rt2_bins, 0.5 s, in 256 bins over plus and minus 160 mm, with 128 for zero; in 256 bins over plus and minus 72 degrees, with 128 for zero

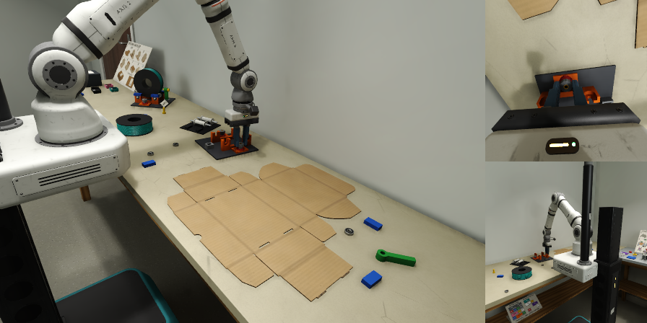R 569 -62 861, 0 0 -100, -99 15 0, 23. Base. Camera -55 -822 1294, 57 68 -46, 78 -62 5

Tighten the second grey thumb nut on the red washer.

0 128 128 128 128 128 127 173 128 128 128
